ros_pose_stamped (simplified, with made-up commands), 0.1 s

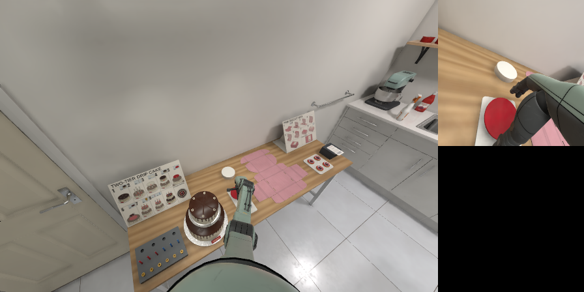R 745 25 840, 0 0 -100, 98 20 0, 115, tips 20 -13 147, 31 123 150, 8 125 150, -13 48 79. Base. Head 13 42. Camera 112 19 1816, 72 17 -67, 22 -97 0
pose: {position: {x: 0.7446, y: 0.0246, z: 0.8396}, orientation: {x: 0.633, y: 0.774, z: 0.001, w: 0.000}}
gripper: {position: 0.1152}
thumb: {thumb_x: 0.0197, thumb_y: -0.0134, thumb_z: 0.1471}
index: {index_x: 0.0308, index_y: 0.1234, index_z: 0.1498}
middle: {middle_x: 0.0083, middle_y: 0.1252, middle_z: 0.1496}
ring: {ring_x: -0.0131, ring_y: 0.0482, ring_z: 0.0795}
base: {forward: 0.0000, left: 0.0000, turn_left: 0.000}
head: {pan: 0.224, tilt: 0.734}

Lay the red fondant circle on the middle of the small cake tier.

pose: {position: {x: 0.7446, y: 0.0246, z: 0.8370}, orientation: {x: 0.633, y: 0.774, z: 0.001, w: 0.000}}
thumb: {thumb_x: 0.0198, thumb_y: -0.0133, thumb_z: 0.1471}
index: {index_x: 0.0310, index_y: 0.1256, index_z: 0.1496}
middle: {middle_x: 0.0086, middle_y: 0.1258, middle_z: 0.1493}
ring: {ring_x: -0.0130, ring_y: 0.0481, ring_z: 0.0787}
base: {forward: -0.0002, left: 0.0000, turn_left: 0.000}
head: {pan: 0.223, tilt: 0.734}
